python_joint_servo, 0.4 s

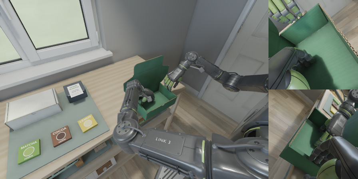R joints 40 30 -31 93 76 -87 -51, 472 -133 870, 4 3 -100, 6 100 3, 32, tips 15 23 124, 21 68 125, 4 71 125, -13 72 122, -28 74 109. L joints 62 26 -75 72 95 -59 -53, 511 47 796, 0 -1 -100, -5 100 -1, 80, tips 13 1 124, 21 -94 125, 4 -94 124, -13 -95 121, -27 -94 107. Torso joints 405. Base. Camera 133 454 1425, 58 -45 -68, -60 -80 2
right.servo_j([0.692, 0.532, -0.535, 1.628, 1.329, -1.527, -0.888])
right.gripper.move(0.032)
right.move_thumb(0.015, 0.023, 0.124)
right.move_index(0.021, 0.068, 0.125)
right.move_middle(0.004, 0.071, 0.125)
right.move_ring(-0.013, 0.072, 0.122)
right.move_little(-0.028, 0.074, 0.109)
left.servo_j([1.074, 0.453, -1.303, 1.249, 1.655, -1.026, -0.927])
left.gripper.move(0.080)
left.move_thumb(0.013, 0.001, 0.124)
left.move_index(0.021, -0.094, 0.125)
left.move_middle(0.004, -0.094, 0.124)
left.move_ring(-0.013, -0.095, 0.121)
left.move_little(-0.027, -0.094, 0.107)
torso.move(0.405)
base.move(0.000, 0.000, 0.000)

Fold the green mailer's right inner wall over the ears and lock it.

right.servo_j([0.698, 0.563, -0.491, 1.772, 1.242, -1.521, -0.575])
right.gripper.move(0.038)
right.move_thumb(0.015, 0.022, 0.124)
right.move_index(0.021, 0.074, 0.126)
right.move_middle(0.004, 0.073, 0.125)
right.move_ring(-0.013, 0.073, 0.122)
right.move_little(-0.028, 0.075, 0.109)
left.servo_j([1.033, 0.539, -1.347, 1.410, 1.533, -0.854, -0.893])
left.move_thumb(0.015, 0.000, 0.125)
left.move_middle(0.004, -0.094, 0.125)
left.move_ring(-0.013, -0.095, 0.122)
left.move_little(-0.028, -0.096, 0.107)
torso.move(0.404)
